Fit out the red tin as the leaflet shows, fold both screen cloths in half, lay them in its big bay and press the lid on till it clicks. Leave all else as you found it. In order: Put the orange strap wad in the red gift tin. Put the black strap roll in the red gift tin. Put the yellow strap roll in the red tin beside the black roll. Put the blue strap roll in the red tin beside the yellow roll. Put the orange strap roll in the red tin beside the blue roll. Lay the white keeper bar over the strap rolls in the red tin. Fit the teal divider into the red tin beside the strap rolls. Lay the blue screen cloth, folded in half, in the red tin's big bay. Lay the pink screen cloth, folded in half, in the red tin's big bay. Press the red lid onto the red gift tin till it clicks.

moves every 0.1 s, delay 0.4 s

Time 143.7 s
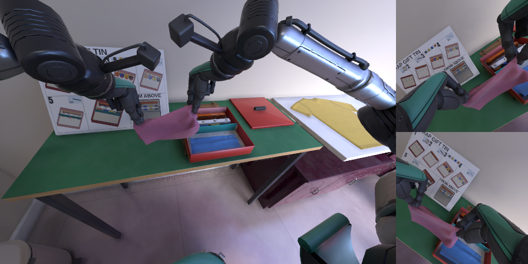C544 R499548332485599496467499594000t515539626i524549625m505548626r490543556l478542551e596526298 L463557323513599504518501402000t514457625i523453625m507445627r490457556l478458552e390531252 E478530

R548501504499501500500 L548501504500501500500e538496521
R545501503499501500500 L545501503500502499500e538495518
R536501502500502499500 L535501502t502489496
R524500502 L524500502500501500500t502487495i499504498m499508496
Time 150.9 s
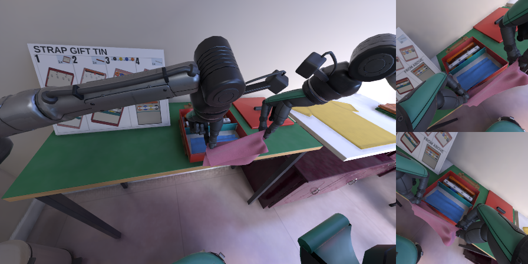C544 R548559319492597477471520594000t515539626i524550625m505548626r490543556l478542551e620532252 L511567311517597483514480403000t514457625i524453625m507444627r490457556l478458552e424532274 E478530

hold
hold
hold
hold
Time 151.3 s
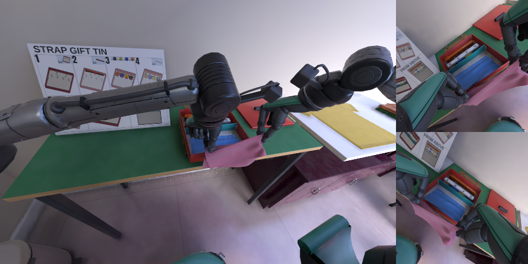C544 R548561319492597477471520594000t515539626i524550625m505548626r490543556l478542551e620532252 L511569311517597483514480403000t514457625i524453625m507444627r490457556l478458552e424533274 E478530

hold
hold
hold
hold
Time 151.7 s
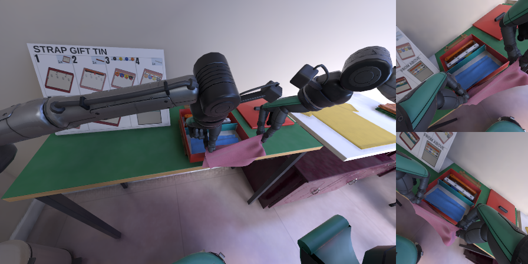C544 R548561319492597477471520594000t515539626i524550625m505548626r490543556l478542551e620532252 L511569311517597483514480403000t514457625i524453625m507444627r490457556l478458552e424532274 E478530

hold
R500506503 L499504502
R499513506 L498509505
R498516511 L497510509
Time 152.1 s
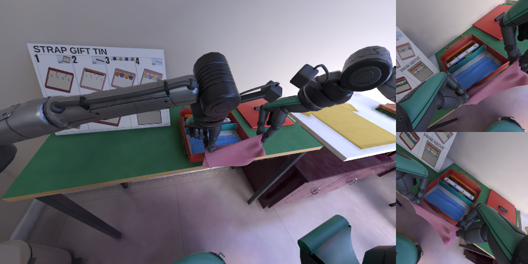C544 R548561319492597477471520594000t515539626i524550625m505548626r490543556l478542551e620532252 L511569311517597483514480403000t514457625i524453625m507444627r490457556l478458552e424532274 E478530

R497515515 L496509513
R496512518 L496507516
R495510519 L495506518e501499500
R495509520 L496505517
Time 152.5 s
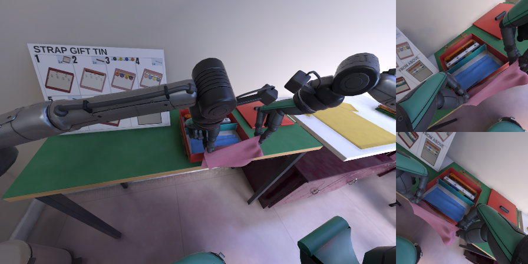C544 R548565321492597477471520594000t515539626i524550625m505548626r490543556l478542551e620531253 L510571313516597482514480403000t514457625i524453625m507444627r490457556l478458552e424533274 E478530

R496510519 L496505516
R496510518 L496507515
R496509518 L496507514
R495508518 L497506513
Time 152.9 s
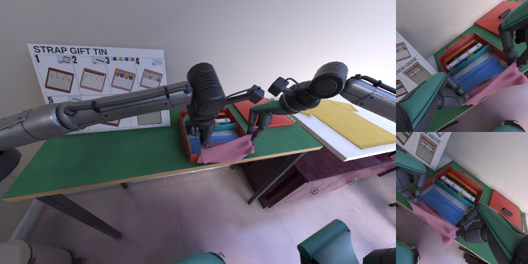C544 R546570330492597477471520594000t515539626i524550625m505548626r490543556l478542551e619531259 L508575320516597482514480403000t514457625i524453625m507444627r490457556l478458552e424535274 E478530

R495508518 L497506513
R496508518 L497506513
R496507517 L497506513
R495506517 L497506513
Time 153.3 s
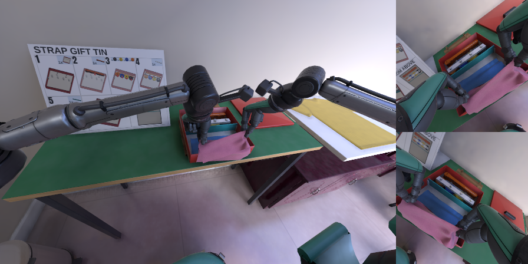C544 R544574338492597477471520594000t515539626i524550625m505548626r490543556l478542551e617531266 L507578327517597482514480403000t514457625i524453625m507444627r490457556l478458552e425536274 E478530

R495505517 L497506512
R496505517 L497506512e503497501
R496504517 L498506512e504493502
R496504516 L498504512e504494502
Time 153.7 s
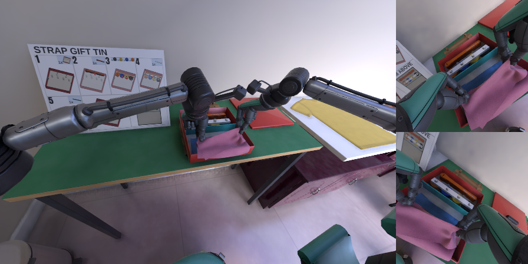C544 R542578346492597477471520594000t515539626i524550625m505548626r490543556l478542551e614531273 L506580332516597482514480403000t514457625i524453625m507444627r490457556l478458552e426537274 E478530

R496503514 L498504510e503495501
R498501508 L498502506
R499500502
hold
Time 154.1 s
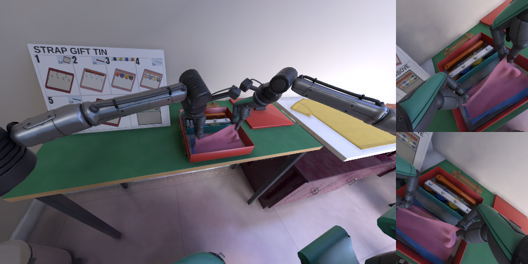C544 R540580354492597477471520594000t515539626i524550625m505548626r490543556l478542551e611532280 L505583338516597482514480403000t514457625i524453625m507444627r490457556l478458552e428535275 E478530

hold
R502499494
R504498488 L499500500
R505499485
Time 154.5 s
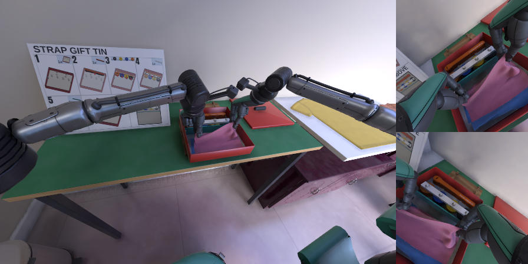C544 R540581356492597477471520594000t515539626i524550625m505548626r490543556l478542551e610533282 L504584340517597483514480403000t514457625i524453625m507444627r490457556l478458552e429535275 E478530

R504501484 L499500500
R503503485 L500502500
R503505487 L500503500
R503508489 L500503500
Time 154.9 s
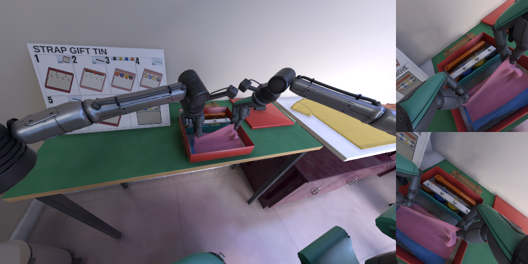C544 R541580353492597477471520594000t515539626i524550625m505548626r490543556l478542551e611532280 L504584340517597483514480403000t514457625i524453625m507444627r490457556l478458552e429535275 E478530

R502509492 L500503501
R500506496
hold
hold
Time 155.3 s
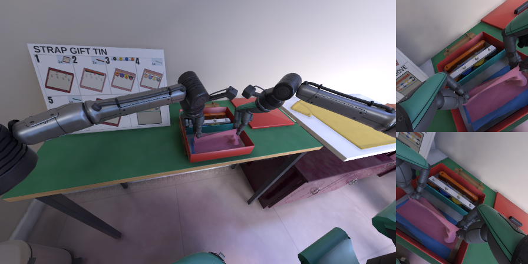C544 R542583346492597477471520594000t515539626i524550625m505548626r490543556l478542551e614532274 L504585340517597483514480403000t514457625i524453625m507444627r490457556l478458552e429535275 E478530

hold
R501491499 L500492497
R501483498 L501484495
R501478497 L501479493
R501477496 L502479492e498484500
